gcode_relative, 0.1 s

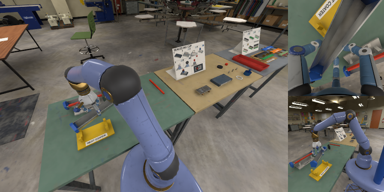R 490 193 1006, -2 -1 -100, 93 35 -2, 54, tips 0 -48 147, 21 16 145, -25 16 145. Base. Camera 11 113 1529, 61 -33 -72, -48 -88 0

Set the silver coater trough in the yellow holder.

G91 G1 X-0.6 Y20.6 Z2.2 A-0.2 B0.0 C-5.5 S38.6
